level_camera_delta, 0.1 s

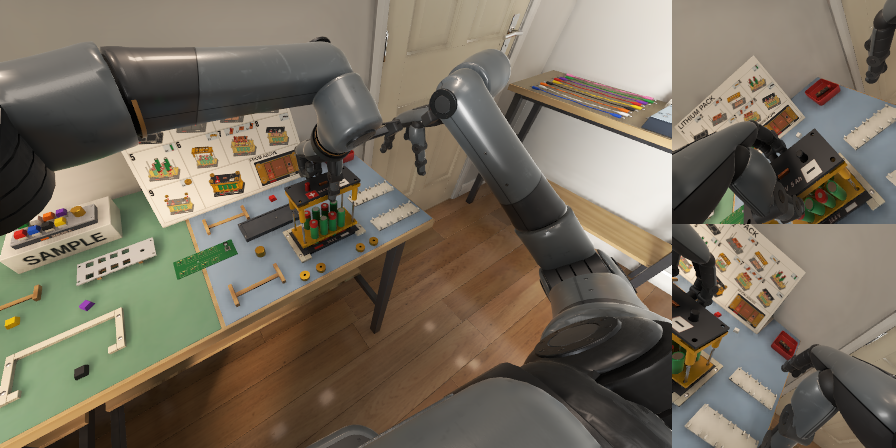R 154 348 543, -1 100 1, -54 -1 84, 96, tips 17 -13 122, 29 102 125, 6 107 125, -13 40 67. L -28 353 447, -2 100 1, 53 2 -85, 54, tips 17 -10 124, 27 -81 125, 6 -81 124, -14 -43 56. Base. Camera 505, 0 73 69, 100 0 0

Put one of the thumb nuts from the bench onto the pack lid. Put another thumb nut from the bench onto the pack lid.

R500500500t500500499i501504498m500500500r500500499 L499505500500499500485t502478497i500510499m500511497r500500500 B500500500
